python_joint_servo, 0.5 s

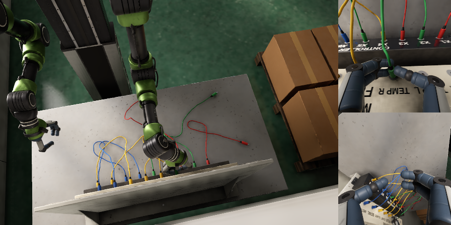R joints 3 -35 141 0 -63 -158, 317 -201 1065, 10 24 -97, -94 34 -1, 24, tips 0 -21 129, 12 20 131, -12 20 130. L joints 0 3 101 -40 -84 -94, 541 289 1007, 26 0 -96, 12 99 4, 2, tips 0 7 124, 12 -10 130, -12 -15 131. Torso joints 807. Base. Camera 725 216 2153, -37 7 -93, 19 98 0
right.servo_j([0.057, -0.619, 2.467, 0.002, -1.105, -2.758])
right.gripper.move(0.024)
right.move_thumb(0.000, -0.021, 0.129)
right.move_index(0.012, 0.020, 0.131)
right.move_middle(-0.012, 0.020, 0.130)
left.servo_j([-0.005, 0.045, 1.758, -0.699, -1.466, -1.647])
left.gripper.move(0.002)
left.move_thumb(0.000, 0.007, 0.124)
left.move_index(0.012, -0.010, 0.130)
left.move_middle(-0.012, -0.015, 0.131)
torso.move(0.807)
base.move(0.000, 0.000, 0.000)

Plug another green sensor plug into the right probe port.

right.servo_j([0.052, -0.608, 2.461, -0.002, -1.112, -2.753])
right.move_thumb(0.000, -0.022, 0.129)
left.servo_j([0.001, 0.087, 1.707, -0.700, -1.458, -1.640])
left.gripper.move(0.000)
left.move_thumb(0.000, -0.006, 0.117)
left.move_index(0.012, 0.003, 0.121)
left.move_middle(-0.012, 0.004, 0.122)
